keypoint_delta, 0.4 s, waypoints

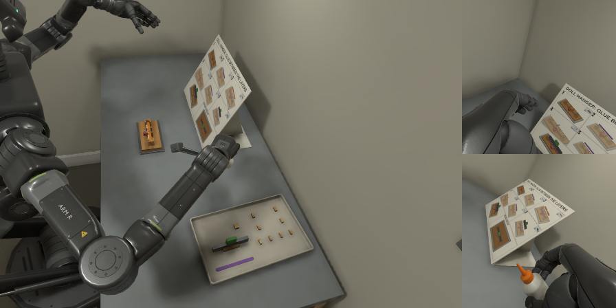R 27 683 663, 4 93 36, 32 -35 88, 31, tips 15 23 124, 24 68 125, 6 69 125, -10 42 56, -22 41 51. L -257 488 1115, 74 61 -29, -31 -7 -95, 96, tips 15 12 123, 21 -106 124, 4 -106 125, -13 -107 122, -28 -104 102. Base. Camera 818, 7 71 70, 100 -9 0

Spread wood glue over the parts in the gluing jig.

R412504552577486506535498486t501509498i500495498m500497499r500500500l500500500 L500500500500500500500500500 B500501501
